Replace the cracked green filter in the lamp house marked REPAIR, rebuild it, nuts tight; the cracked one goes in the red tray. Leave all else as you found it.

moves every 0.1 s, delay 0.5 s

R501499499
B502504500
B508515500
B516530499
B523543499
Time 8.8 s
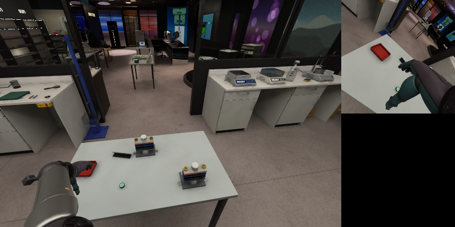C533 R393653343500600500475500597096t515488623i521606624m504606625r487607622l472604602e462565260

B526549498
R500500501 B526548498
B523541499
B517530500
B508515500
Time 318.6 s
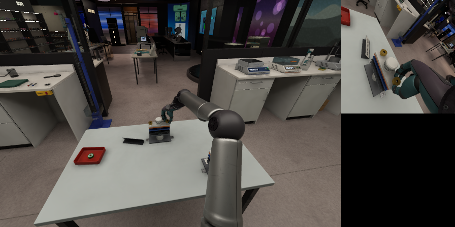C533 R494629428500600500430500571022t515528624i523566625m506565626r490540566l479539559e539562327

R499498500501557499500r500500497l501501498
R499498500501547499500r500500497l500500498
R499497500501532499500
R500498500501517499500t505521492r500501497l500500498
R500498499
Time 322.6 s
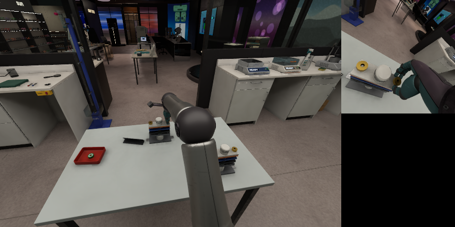C533 R494630428501600499482501598025t514528624i524567625m506568625r491540561l479539555e520553319

R500500499500511501500t501510497i499497499m500496498r500500499l500500499
R499500498499534500500t502519494i498492498m500492497r500500497l501500497
R498500498499550500500t501517495m500493497
R498499498500558500500t502518494i499491497m500493497r500500497
R498499498501560500500t504521493i499490497m500491497r500500497l501500498
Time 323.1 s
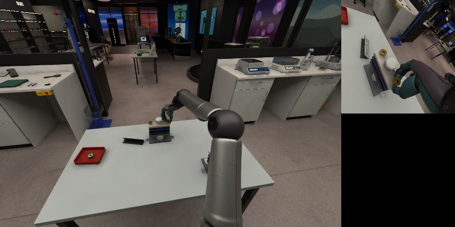C533 R494629428500600500427500568022t515529624i524566625m506565625r490541566l478539560e540562328

R499499499501561500500t505523492i499490497m500490496l501500498
R499498499501560500500r500500497l500500498
R499498500501551499500t506522492i498490497m499489496r500500497l500500498
R499498500501537499500t504517495i498492498m499492497r500500498
R500498500501514499500t501506498i499497499m500497499r500500501l501500500
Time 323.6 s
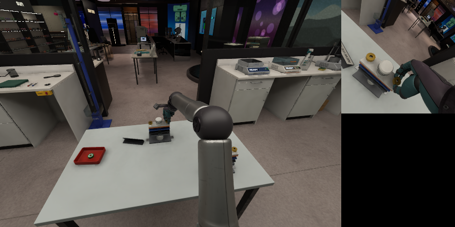C533 R494630428500600499476501597018t513531623i524564625m506564624r490540563l479539557e526554321

R501498499500492499500t500499500i500501500m501501500l501500501
R501499499500468499500t500497500i501503500m501503500
R501500499500452500500t500497500i501503500m500503500l500500501
R502500499500443500500
R503499499500441500500i500501500
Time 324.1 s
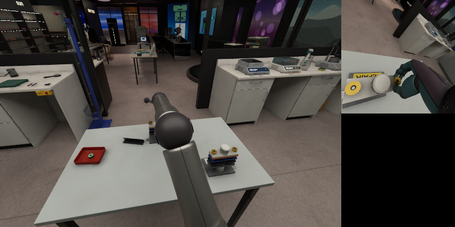C533 R494630428499600500548500588018t513531624i523564625m506565625r490540559l479539554e500558317

R503499500500439501500i500499500
R502499500500440501500t502503501i499497501m500496501r500500505l500500505
R502498500501448502500
R502498499501461502500i500497500m500496500
R502499499500484502500t501504499i500499499m500499499l500500501
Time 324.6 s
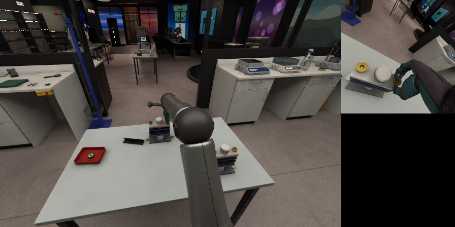C533 R494630428501600499486501599025t513528624i524567625m506568625r490540561l479539555e519553319

R501500499500506501500t501514495i499495498m500495497r500500498l500500498
R500500498499530500500t502522492i498491497m499491496r500500497
R498500498500547500500t502524491i498489496m499490495l501500497
R498499499500557500500i498488497m499489496r500500497l501501497
R499499499500560500500m500489496r500500497
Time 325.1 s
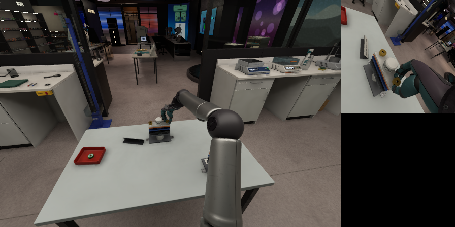C533 R494629428500600500428500569022t515528625i524565625m506565626r490540566l479539560e538561327

R499499500500561500500l501500498
R500498500501561499500r500500497l500500498
R500498499501554499500e443516498
R500498499501542498500t505523492r500501497l500500498
R500498499501526499500
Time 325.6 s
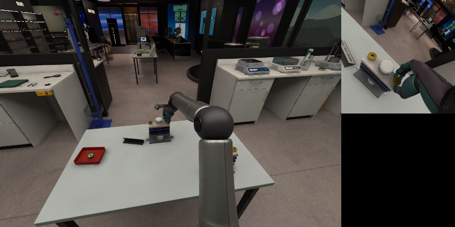C533 R494630428500600499481501598017t513532624i523563625m505564624r490540562l479540556e521553319

Rl500501498
Rt505522492r499501499
Rt505521493m500490496r499501499
Rt505520493i499490496l500501499
Rt504517495i499491497m500491497r500501499
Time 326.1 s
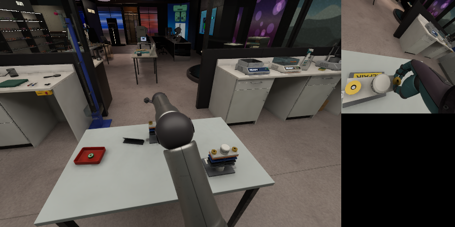C533 R494630428499600500547501588017t513532624i523564625m506564625r491540558l479540553e501557317

R501498499500494500500t502507498i499496499m500496499
R501498499500485500500t500499500i499501500m500501500r500500501l500499501
R501499499500470500500t500497500i499503500m500503500r500499501
R501500499499456500500t499496500i500504500m500505500
R502500499499446500500
R503500499500442501500
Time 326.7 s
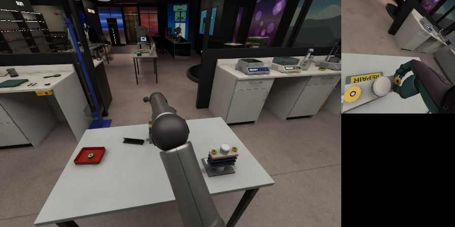C533 R494630428500600500553500585018t514532624i524564625m506565625r490542556l478542551e498558318

R503500500501441501500m500499500
R502499500501442501500t502504500i500497500m500496500r500499507l501499506
R502499500501450501500i500496500m500495500r500499509l501498507
R503499499500462502500i500496500m500495500
R502499499500483502500t501501500i500499500m500499500
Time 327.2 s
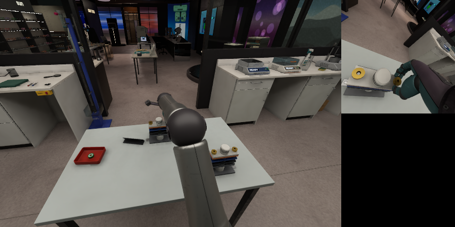C533 R494630428501600499501501600027t513527624i523568625m506570625r490541557l478541552e517553318

R501499499500503501500t500511497i500496499m500496498r500501499l500501499
R500500498499524500500t501520493i499491497m500492496r500500497l501500497
R499500498499540500500t502525491i498489496m500489495
R499500498500550500500t502523492m500490496r500500497l501501497
R499499499500554500500t504523492i498489497m500489496r500500497l501501497
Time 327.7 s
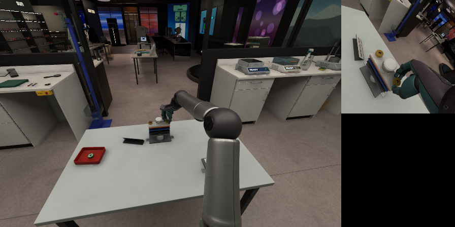C533 R494629428501600500437500578022t515528624i523565625m506565625r490540565l479539559e536559325

R499499499501555500500
R499498499501555499500r500500497l500500498
R499498499501547499500t505523492l500500498
R499498500501536499500t504519493i498491497m499490496
R500498499500516499500t502508498i499496499m500496499r500500501l501500500
